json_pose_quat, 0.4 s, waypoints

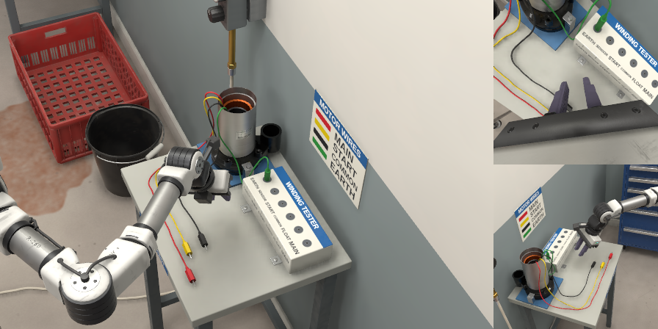R 753 61 112, 38 29 -88, 88 -42 24, 28. Camera 549 -1136 1547, 15 66 -74, 98 -19 2
{"arm": {"position": [0.753, 0.061, 0.112], "rotation": [0.015, -0.805, -0.540, -0.244], "gripper": 0.028}}

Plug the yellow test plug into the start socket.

{"arm": {"position": [0.704, 0.039, 0.101], "rotation": [-0.069, -0.748, -0.655, -0.074]}}
